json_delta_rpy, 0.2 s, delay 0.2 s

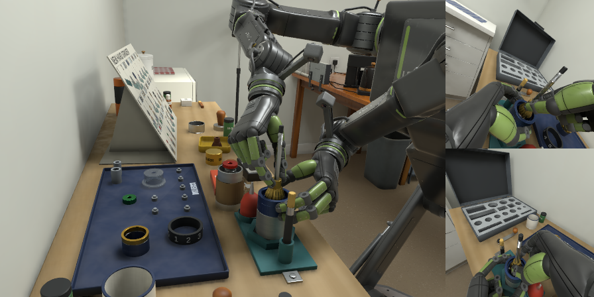R 523 20 116, -11 49 -87, 98 22 0, 3, tips 15 35 124, 16 61 125, 7 45 62, -10 43 56, -22 42 51. L 519 25 75, 90 -23 -37, -24 -97 0, 47, tips 15 -16 124, 24 -78 125, 6 -78 125, -10 -43 56, -22 -42 50. Base. Camera 859 405 350, -49 -80 -35, -86 51 3

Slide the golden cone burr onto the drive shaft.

{"right": {"grip": 0.00, "thumb": {"thumb_x": 0.3, "thumb_y": -5.3, "thumb_z": 1.5}, "index": {"index_x": -1.4, "index_y": 5.0, "index_z": 1.0}}, "left": {"grip": 0.34}}
